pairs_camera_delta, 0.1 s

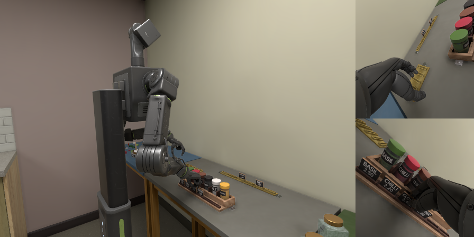R 90 362 1023, 21 95 22, 81 -29 51, 0, tips 14 33 104, 21 44 106, 6 45 105, -8 34 51, -16 29 52. L 0 241 1311, 4 99 11, -100 4 -6, 45, tips 13 -10 105, 20 -68 105, 6 -68 106, -9 -34 55, -18 -33 50. Base. Camera 1341, -3 -99 -11

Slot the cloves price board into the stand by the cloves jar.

R: position x=+0 y=+2 z=+0 thumb thumb_x=+0 thumb_y=+0 thumb_z=+0 index index_x=+0 index_y=+1 index_z=+0 middle middle_x=+0 middle_y=+2 middle_z=-1 ring ring_x=+0 ring_y=+0 ring_z=+0 little little_x=+0 little_y=+1 little_z=+0 | L: position x=+0 y=+0 z=+0 grip=+1 thumb thumb_x=+0 thumb_y=+0 thumb_z=+0 index index_x=+0 index_y=+1 index_z=+0 ring ring_x=+0 ring_y=+0 ring_z=+0 little little_x=+0 little_y=+0 little_z=+0 | base forward=+0 left=+0 turn_left=+0.0
